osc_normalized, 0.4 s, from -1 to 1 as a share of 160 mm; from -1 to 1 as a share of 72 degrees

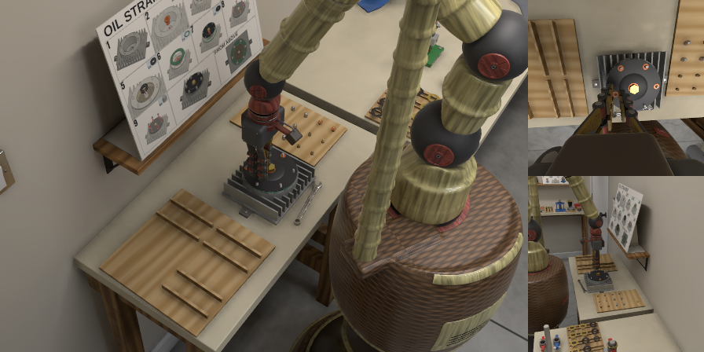R 307 237 104, 1 -1 -100, 45 -90 1, 10. Camera -601 755 1329, 56 -32 -77, -47 -88 3

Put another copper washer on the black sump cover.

[-0.017, 0.051, -0.060, 0.000, 0.000, 0.000, 0.87]
